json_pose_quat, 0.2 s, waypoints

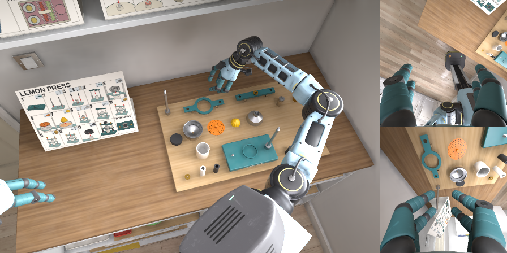R 509 -447 1128, 28 36 -89, -78 62 1, 30, tips 19 -23 131, 19 23 131, -19 23 131, -19 -23 131. L 412 260 1467, 0 0 -100, 0 -100 0, 112, tips 19 66 131, 19 -66 131, -19 -66 131, -19 66 131. Base. Camera 98 81 2047, 33 -32 -89, -69 -72 0
{"right": {"position": [0.509, -0.447, 1.128], "rotation": [0.211, -0.422, 0.875, 0.105], "gripper": 0.030, "thumb": [0.019, -0.023, 0.131], "index": [0.019, 0.023, 0.131], "middle": [-0.019, 0.023, 0.131], "ring": [-0.019, -0.023, 0.131]}, "left": {"position": [0.412, 0.260, 1.467], "rotation": [0.001, -1.000, 0.000, 0.000], "gripper": 0.112, "thumb": [0.019, 0.066, 0.131], "index": [0.019, -0.066, 0.131], "middle": [-0.019, -0.066, 0.131], "ring": [-0.019, 0.066, 0.131]}, "base": [0.000, 0.000, 0.000]}

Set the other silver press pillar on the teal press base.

{"right": {"position": [0.579, -0.392, 1.125], "rotation": [0.202, -0.343, 0.914, 0.075]}, "left": {"rotation": [0.000, -1.000, 0.000, 0.000]}}
